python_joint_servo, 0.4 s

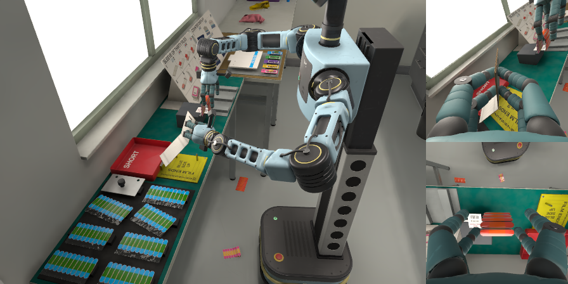R joints 74 37 -69 101 80 -103 -22, 468 -133 988, -1 0 -100, 13 99 0, 92, tips 18 -54 131, 19 54 132, -19 39 132, -19 -39 132. L joints 67 74 -91 119 34 6 103, 516 131 1017, 61 -76 -21, -76 -49 -42, 0, tips 19 6 129, 19 -5 129, -19 -4 130, -19 7 130. Torso joints 712. Base. Camera 335 1083 1675, 9 -79 -60, -100 -8 -3
right.servo_j([1.289, 0.646, -1.204, 1.769, 1.395, -1.803, -0.378])
right.gripper.move(0.092)
right.move_thumb(0.018, -0.054, 0.131)
right.move_index(0.019, 0.054, 0.132)
right.move_middle(-0.019, 0.039, 0.132)
right.move_ring(-0.019, -0.039, 0.132)
left.servo_j([1.171, 1.298, -1.585, 2.080, 0.585, 0.100, 1.792])
left.gripper.move(0.000)
left.move_thumb(0.019, 0.006, 0.129)
left.move_index(0.019, -0.005, 0.129)
left.move_middle(-0.019, -0.004, 0.130)
left.move_ring(-0.019, 0.007, 0.130)
torso.move(0.712)
base.move(0.000, 0.000, 0.000)

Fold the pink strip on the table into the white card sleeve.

right.servo_j([1.289, 0.644, -1.205, 1.765, 1.395, -1.804, -0.378])
right.move_index(0.019, 0.054, 0.131)
right.move_middle(-0.019, 0.034, 0.132)
right.move_ring(-0.019, -0.034, 0.132)
left.servo_j([1.231, 1.229, -1.661, 2.021, 0.531, 0.147, 1.808])
left.move_thumb(0.019, -0.020, 0.112)
left.move_index(0.018, 0.034, 0.092)
left.move_middle(-0.020, 0.033, 0.098)
left.move_ring(-0.020, -0.031, 0.099)
